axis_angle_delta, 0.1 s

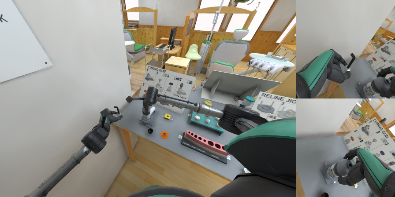R 504 -173 141, 0 -2 -100, 97 -24 0, 59, tips 15 10 125, 23 83 126, 6 84 126, -10 40 65, -21 39 59. L 479 1 179, 44 -70 -57, -85 -53 -1, 9, tips 15 -31 124, 15 -65 125, 7 -45 65, -10 -42 58, -22 -41 53. Base. Head -20 40. Camera 86 -29 612, 71 -26 -65, -34 -94 0

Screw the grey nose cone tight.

right position: 0.0 0.0 0.0; rotation: 0.04 0.04 1.00 11.5; gripper: 5.9; thumb: 0.0 0.0 0.0; index: 0.0 0.0 0.0; middle: 0.0 0.0 0.0; ring: 0.0 0.0 0.1; little: 0.0 0.0 0.0
left position: 0.0 0.0 0.0; gripper: 0.0; thumb: 0.0 -0.6 -0.2; index: 0.1 0.6 -0.1; middle: 0.0 0.0 0.0; ring: 0.0 0.0 0.0; little: 0.0 0.0 0.0
base: 0.0 0.0 0.0
